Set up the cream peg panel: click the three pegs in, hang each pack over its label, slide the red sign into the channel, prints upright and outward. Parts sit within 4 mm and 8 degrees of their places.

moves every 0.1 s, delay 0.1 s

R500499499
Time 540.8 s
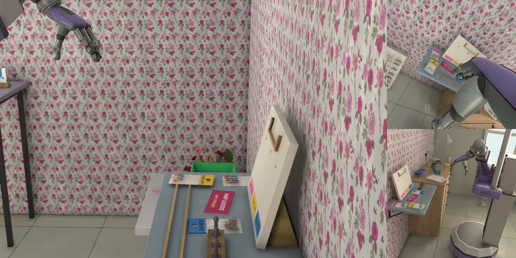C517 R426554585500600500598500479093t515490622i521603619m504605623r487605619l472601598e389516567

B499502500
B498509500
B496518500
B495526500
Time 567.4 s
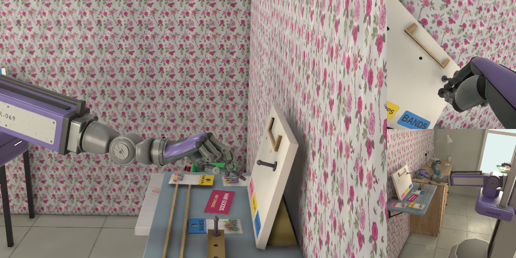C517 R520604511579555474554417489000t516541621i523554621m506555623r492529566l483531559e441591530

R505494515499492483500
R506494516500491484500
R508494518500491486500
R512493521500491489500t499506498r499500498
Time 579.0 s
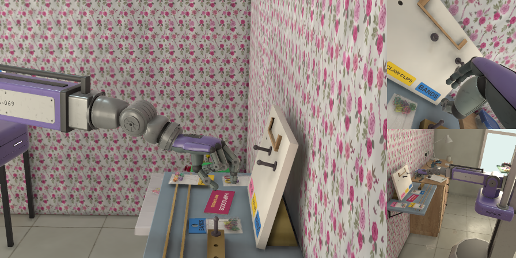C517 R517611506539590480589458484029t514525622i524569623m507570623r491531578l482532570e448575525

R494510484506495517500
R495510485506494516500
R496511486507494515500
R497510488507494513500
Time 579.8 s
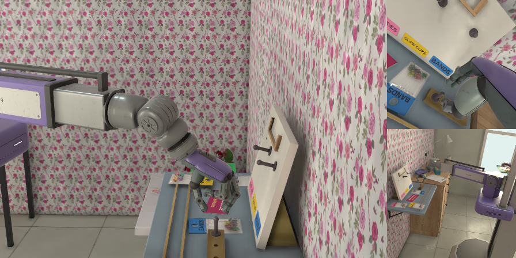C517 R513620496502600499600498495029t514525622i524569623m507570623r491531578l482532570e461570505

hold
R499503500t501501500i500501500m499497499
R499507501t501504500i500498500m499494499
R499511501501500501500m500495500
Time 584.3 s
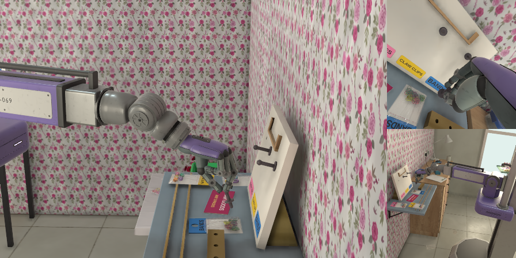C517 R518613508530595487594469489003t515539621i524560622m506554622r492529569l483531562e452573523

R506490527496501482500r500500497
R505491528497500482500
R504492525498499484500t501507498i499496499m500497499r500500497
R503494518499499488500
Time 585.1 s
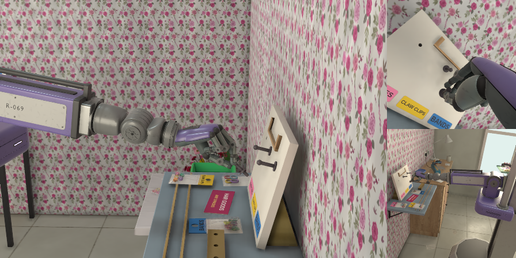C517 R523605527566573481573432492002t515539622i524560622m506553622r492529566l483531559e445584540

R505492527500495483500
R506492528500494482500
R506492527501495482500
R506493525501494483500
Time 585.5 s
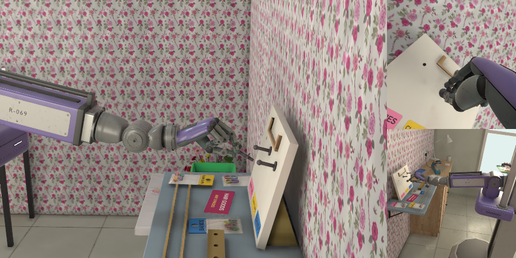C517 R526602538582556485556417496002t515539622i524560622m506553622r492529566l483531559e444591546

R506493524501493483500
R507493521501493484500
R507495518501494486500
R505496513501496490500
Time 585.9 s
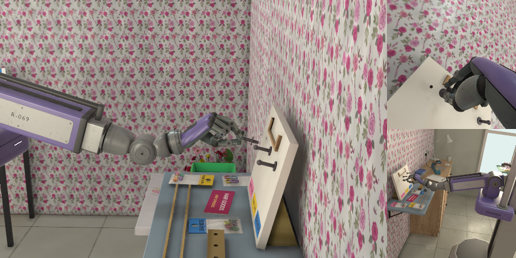C517 R529598549594534494534406498002t515539622i524560622m506553622r492529566l483531559e448600551

R503497508501497494500
Ri499495499l501500500
hold
hold
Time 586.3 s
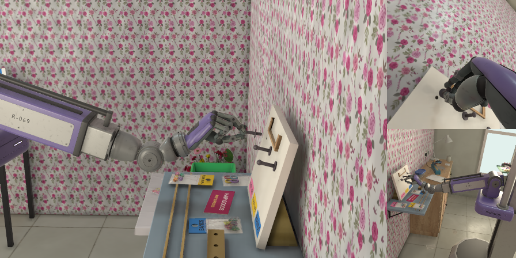C517 R531597553597524498524403499002t515539622i524560622m506553622r492529566l483531559e451604552

hold
hold
hold
R500499498500500499500
hold
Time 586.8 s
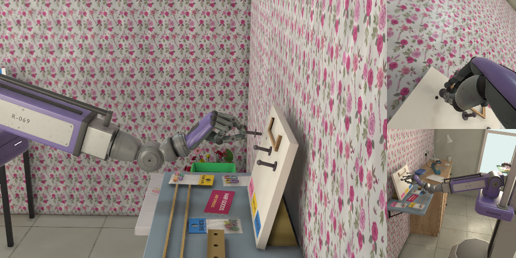C517 R531597553597524498524403499002t515539622i524559622m506553622r492529566l483531559e451603552

hold
hold
R500499499500499503500
R501499499501497505500
R503499498502494508500
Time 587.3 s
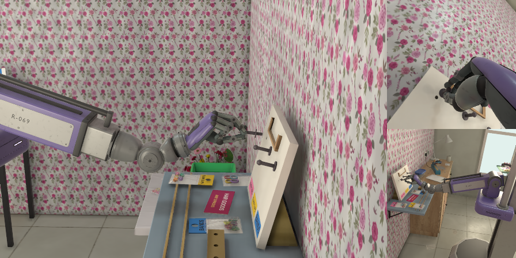C517 R531597553597525499525403499002t515539622i524559622m506553622r492529566l483531559e452603552

R505499497503493510500
R507500497502494508500
R508501497501496505500
R509501497501498503500
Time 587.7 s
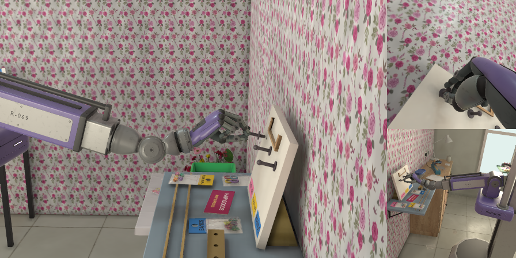C517 R533597552593537508537407499002t515539622i524559622m506553622r492529566l483531559e453598548

R510501499
R510502499
R510502499t502503499r499501500l501500502
R510502499r499501501l501500503
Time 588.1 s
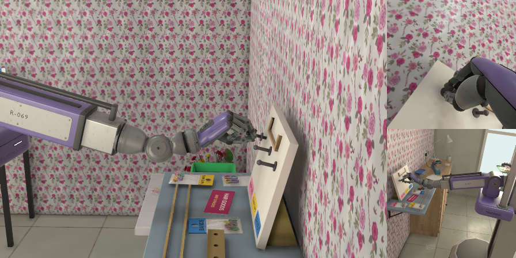C517 R538598552591539510539408499000t515541621i523557622m506551621r492529566l483531559e457598546

R511503499
R511503499t500504499m500500501
R512504499t500505499r500500499
R512504499t500506498r500500498l501500500
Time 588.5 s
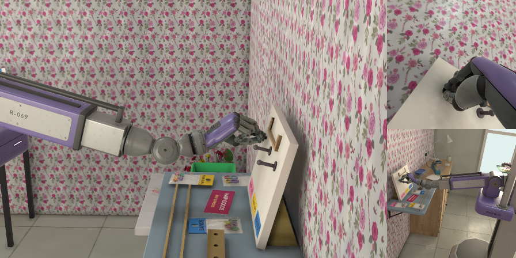C517 R542599552592539510539408499000t516541621i523557622m506549621r492530568l483531560e461599546

R514506499t500508497m500500501r500500497
R515507499t500508497m500501501l501500499
R516508498
R516508498
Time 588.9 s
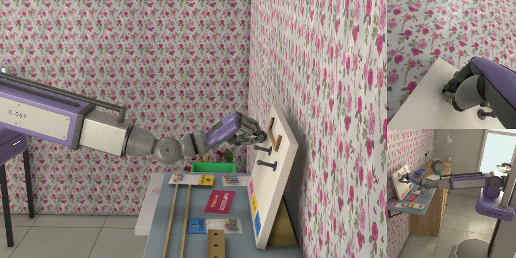C517 R542599552592538511538408499000t516540622i523554621m506547620r492530567l483530560e463600546

hold
R502501499500500500500
hold
Rt500508497
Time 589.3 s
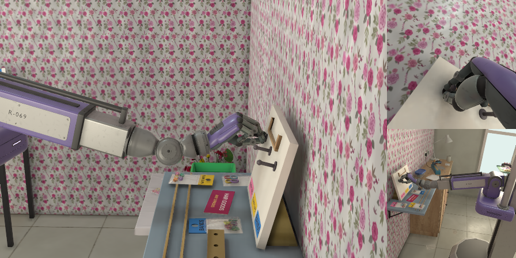C517 R543599552592538511538408499000t516540622i523555621m506547620r492530566l483530559e463600546

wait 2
R503500499
R501500499
hold
R500500499
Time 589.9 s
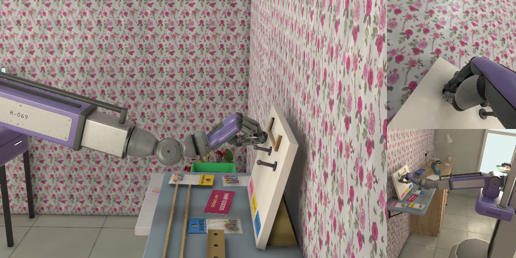C517 R543599552592538511538408499000t516540622i523556621m506547620r492530566l483530559e463600546

R499500499
R498499500
Ri500499500
Rt500505498r499500499l501501501
Rr499500501l501501502
Rl501501503
Rr500500501l500500502
Rt500502499i500499500m500501500r500500499l501500500
Rt500499500i500501500m500501500l500500499
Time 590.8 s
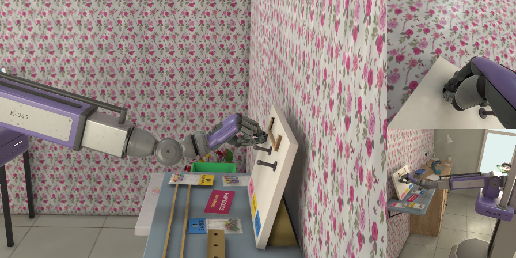C517 R543600552592538511538408499000t515540622i524557622m506548620r492530567l482531560e462600546

hold
Rt500499500i500501500m500501500
Ri500501500m500502500
Rt500498500i500502501m500503501
Rt500495500i500506501m500509501r500500501l501500502
Rt500491500i500509501m500518502r500500503l500501504
R499499499t500489500i500511501m501522502r499502505l500501508
Rt500488500i500511500m501526501r499502505l500501505
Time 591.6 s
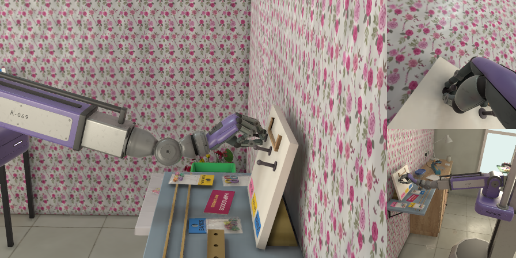C517 R543600552592538511538408499010t515535622i524563623m505555621r492530568l482531561e462600546

Rt500488500i500511500m501522500r500501503l500501504
Rt500488500i500511499m500518500r500500502l500501502
Rt500488500i500511499m500518500r500500502l500501502
Rt500488500i500511499m500518500r500500502l501501502
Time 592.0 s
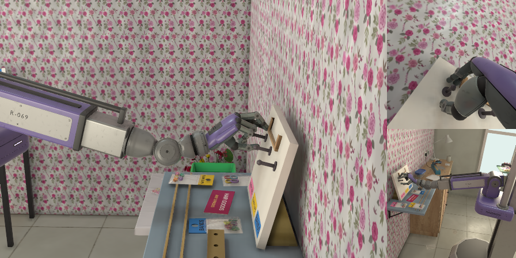C517 R542599552592538511538408499043t515520622i524577624m506580621r492531574l481532567e462600546

Rt500488500i500511499m500520500r500500502
Rt500489500i500510498m500520499r500500502
Ri500506499m499517499l500500501
Ri500502500m499513500r500500501l500500501
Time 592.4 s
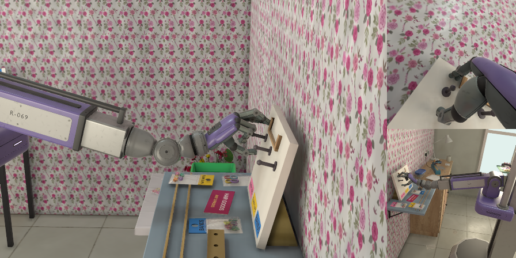C517 R542599552592537511538407499072t515506622i524591623m507595621r492531577l482533568e462600546

Rm499507501l500500501
Ri500499500m499504501l500500501
R499499500m499502501
R493498500m499500501l500500501
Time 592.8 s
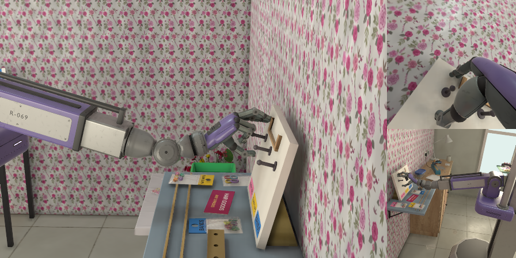C517 R542599552592537511537407499080t515502622i524592622m506602622r492531578l482533569e462600546

R483497499m500496501
R473497496m501491501
R468503488m501491501l501500501
R468511478
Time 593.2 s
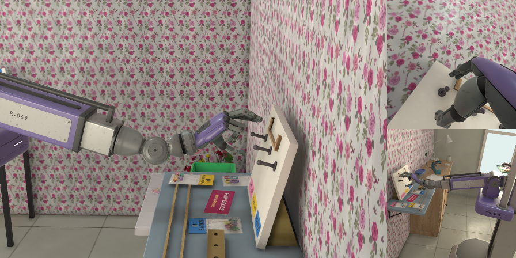C517 R533599551592538511538408499078t515502622i524592622m506597623r492531578l482532570e455599546

R472518471499499501500m500497500
R478521469498497502500
R486519473496493505500
R492513480493490507500
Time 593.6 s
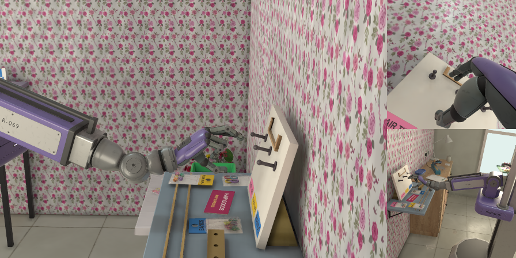C517 R523607539591540513540408503075t515502622i524592622m506593623r492532578l482532570e444603536

R495508485491488508500
R496506488490487509500
R496505489489486509500
R496505490489486509500
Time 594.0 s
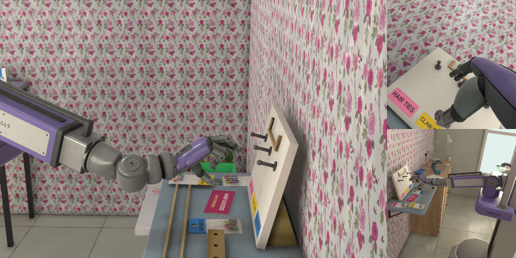C517 R521611533582553522548415523075t515502622i524592622m506593623r492532578l482532570e445601523

R497505490490486510500
R497506490490486510500
R497506490490486509500
R497505490490486509500
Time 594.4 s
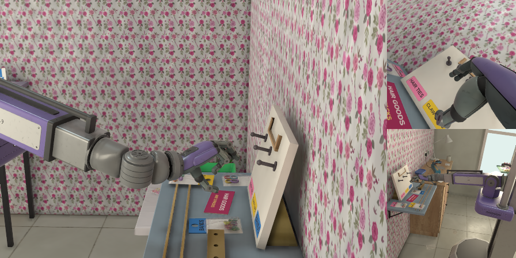C517 R519614529568567529552428546075t515502622i524592622m506593623r492532578l482532570e449595511

R498505491490486509500
R498505491489486509500
R498506491489486510500
R498505491490486510500
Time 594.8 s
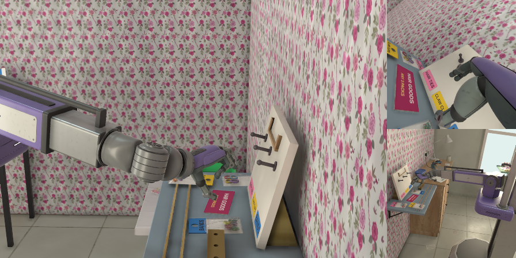C517 R518618525552580529549444567075t515502622i524592622m506593623r492532578l482532570e457589502

R498506492490486509500
R498506492490485509500
R498506493490485509500
R498506493489486509500
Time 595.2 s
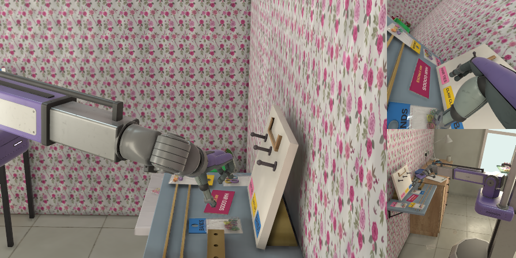C517 R516621522535590526539461584075t515502622i524592622m506593623r492532578l482532570e468584496

R498507493489486509500
R498507493490486510500
R498507494490487509500
R498507494490486509500
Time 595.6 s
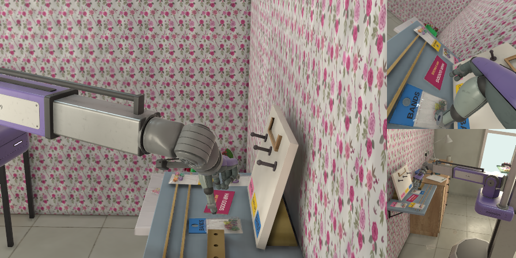C517 R515625518517597516524480595075t515502622i524592622m506593623r492532578l482532570e479580494

R499508495490486509500
R499508496490487509500
R499506498492490507500
R499504498495494504500
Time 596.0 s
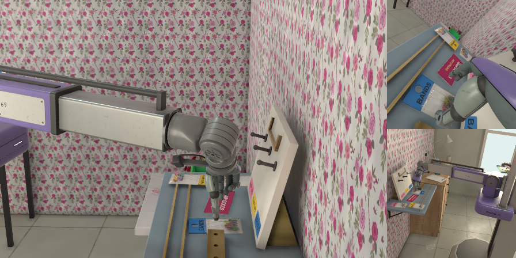C517 R514629516503600503506497600075t515502622i524592622m506593623r492532578l482532570e491578496

R499502499497496502500
hold
hold
hold
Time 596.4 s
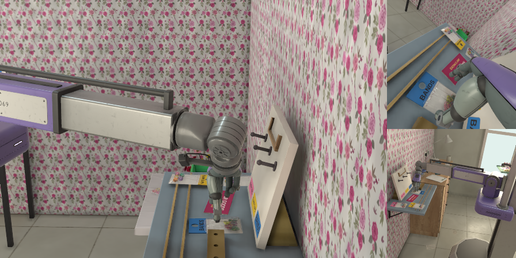C517 R514630515500600499501501600075t515502622i524592622m506593623r492532578l482532570e494578498

hold
hold
R499499501
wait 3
R499503500
R499507500
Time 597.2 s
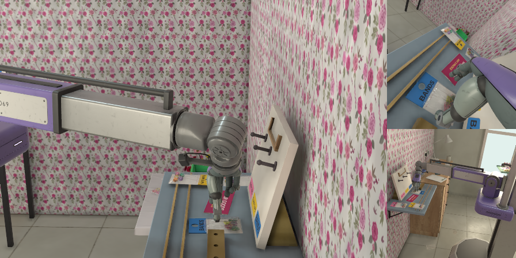C517 R514630516500600499501501600075t515502622i524592622m506593623r492532578l482532570e494578498

R498511499
R498513499
R499513499
R499511500
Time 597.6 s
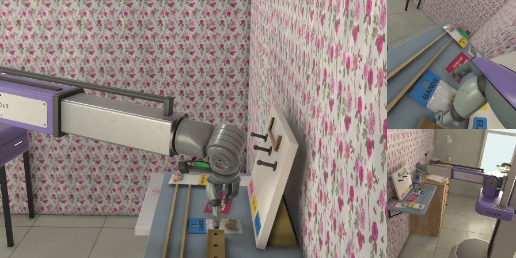C517 R514635516500600500501500600075t515502622i524592622m506593623r492532578l482532570e494582498

R499508500
R499504500
R499502499
hold
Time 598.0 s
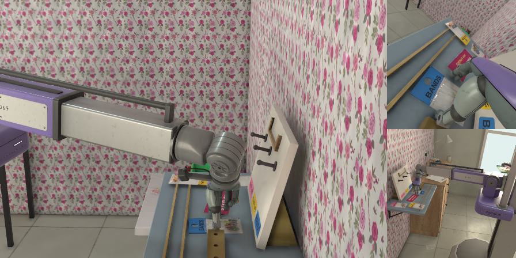C517 R514638516500600499501501600075t515503622i524592622m506593623r492532578l482532570e494585498

hold
Rt500503500i500491501m500496500
Rt500506500i500490501m500493500
Rt500510500i500491501m500489500
Rt500511500i500495500m500488500
Rt500511500i500496500m500489500
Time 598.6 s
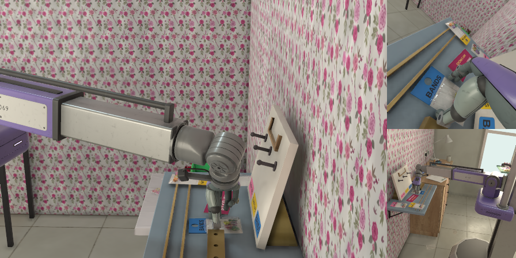C517 R514638516500600499501501600066t515505622i524583623m506589623r492532578l482532570e494585498

Rt500502500i500502500m500495500
Rt500498500i500501500m500500501
Rt500502500i500498500m500498500r500499499
Rt501506500i500495500m500497500r500499496l501499497
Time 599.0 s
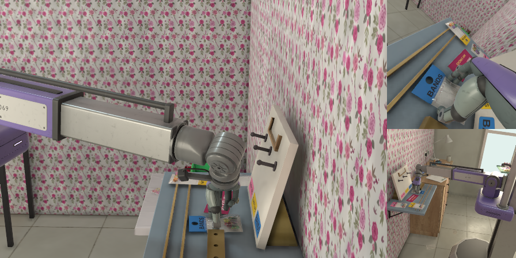C517 R514638516500600499501501600058t515509622i524583623m506582623r492532578l482532570e494585498

Ri500496500l501499496
Rt500508499i500495499m500495499r500499496
Rm500494499r500499496l501500497
Rt500507500i500495500m500494500r500499496l501500497
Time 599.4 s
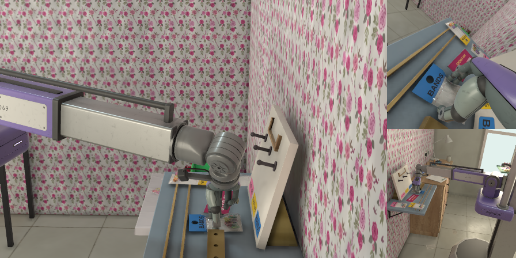C517 R514638515500600499501501600053t515512622i524579623m506581623r492531575l482531567e494585498

Rt500507500i500496501m500495500r500499496l501500497
Rt500508499i499495500m500495499r500499496l501500498
R500500500t500511498i499495499m500494499r500499496l501500497
R500497500i500495499m500494499r500499496l501500497
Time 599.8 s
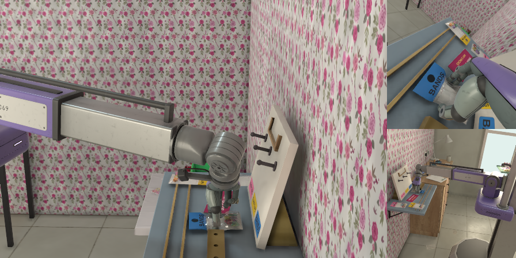C517 R514638515500600499501501600046t515515622i524575623m506576622r492529571l483531563e494585498

R499491500501502500500t500505500m500497500r500500496l501500497
R499485500501504499500t500500501l501500499
R499484499501508497500t500499501r499501499l500500502
R498487499502514494500r499501502l500500504
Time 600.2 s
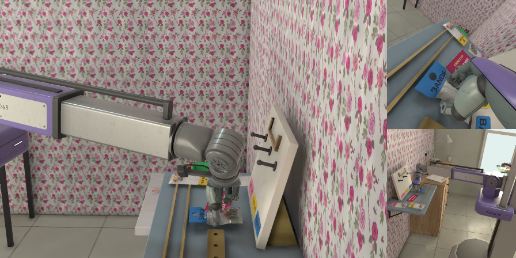C517 R514635516501600500504500600036t515521621i524571622m506572622r492529567l483531559e493583498

R498490499503517493500r499501503l500500505
R498491498504519493500t500501500i500500501m500499501r500501504l501501505
R499492497504520493500t500500499r500501503l500501504
R499492498505520494500r500500503l500501504
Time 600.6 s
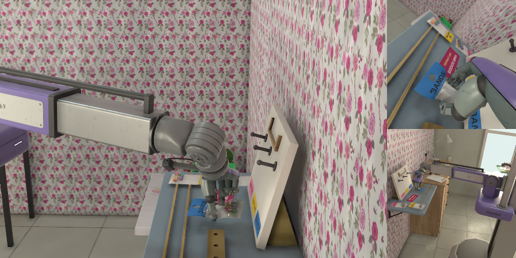C517 R514630515510599503527495596038t515519622i524571623m506572622r492530571l483531563e483580497

R499492498505520494500
R499492497506519494500t500501500r500500502l500500503
R499493497507519494500
R499493497507520494500
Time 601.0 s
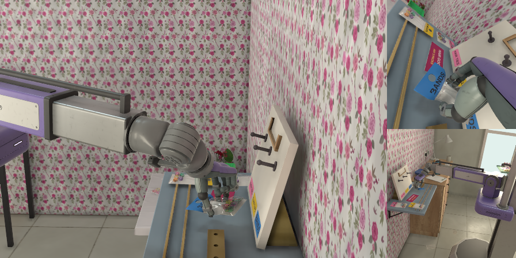C517 R514627514519598506553484583039t515518621i524571623m506573623r492530575l482532567e471580497

R499493497507519495500
R499493496508518495500t500501500l501501501
R500493496509519495500
R500493497509519495500
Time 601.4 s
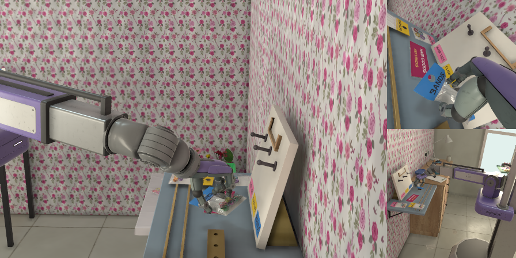C517 R515624513529595511573471562040t515517622i524571623m506573623r492530576l482532568e461582499

R500493497510518495500l500500501
R500494497510518495500r499500500
R500494496510517496500
R500494497511517496500
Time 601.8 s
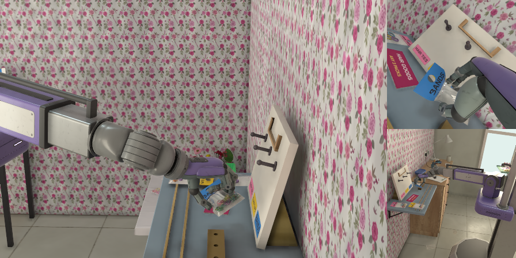C517 R516622512539591515584458534041t515516622i524571623m506573623r492531576l482532568e453584503

R500493497512517495500
R500493497512517495500
R500494496512517496500
R501494496512517496500
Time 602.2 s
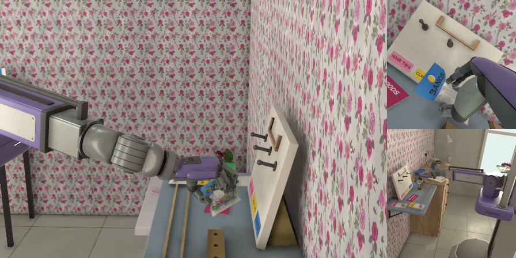C517 R516619510549585520586450504041t515516622i524571623m506573623r491531576l482532569e447587507

R501494496512517495500
R501494496513516495500
R501494497513516495500
R501494497513516495500
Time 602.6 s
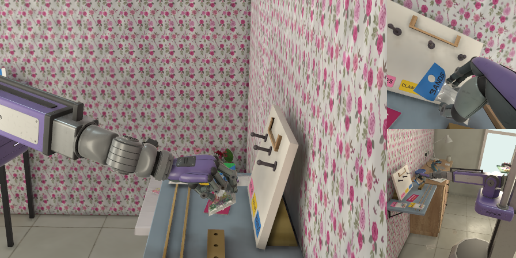C517 R517616509559578522580447473041t515516622i524571623m506573623r491531576l482532569e443589513

R501494496513516495500
R501494496513515495500
R502494497513515494500
R502495497514515494500
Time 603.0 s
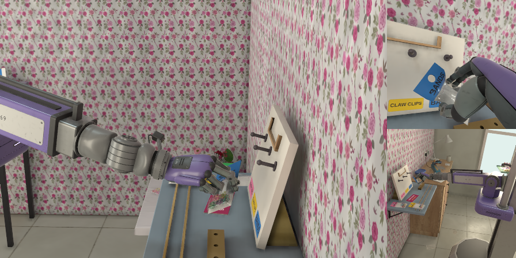C517 R519614507569569522567450445041t515516622i524571623m506573623r491531576l482532569e442590518

R502495497514515494500
R502495496513515494500
R503495496514515494500
R504495497514515494500
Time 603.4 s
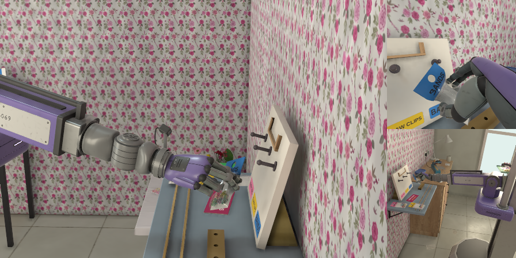C517 R520611506579558519548459422041t515516622i524571623m506573623r491531576l482532569e443591524

R504495498513514494500
R504495497514515493500
R504496497514515493500
R505497498513515494500
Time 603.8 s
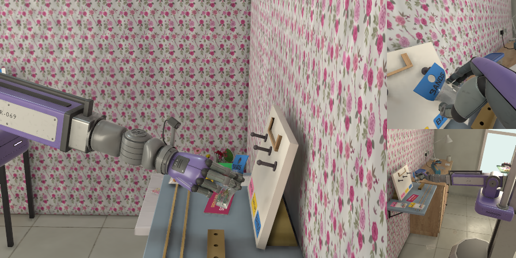C517 R522609504588547511526475407041t515516622i524571623m506573623r491531576l482532569e446591530

R506497499513514494500
R506498499513514494500
R505499499511512495500
R504500499508508497500
